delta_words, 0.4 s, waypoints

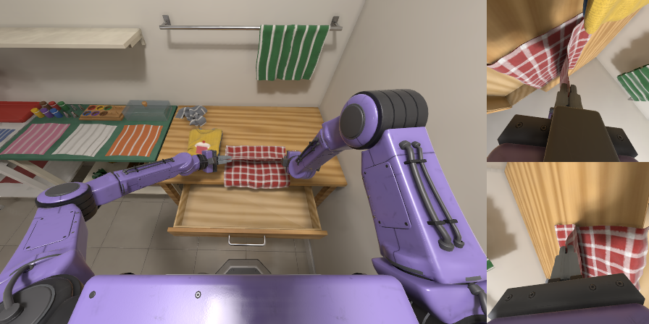R 211 647 481, 0 70 72, 0 72 -70, 2. L -73 641 476, 78 43 45, 0 -72 70, 6. Base. Head 0 55. Camera 1546, 0 81 58, 100 0 0

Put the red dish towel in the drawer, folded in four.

R right 1 down 46 near 63 tipaway 0 close 2 L down 46 near 64 tipaway 0 close 6 B500500500 E501500
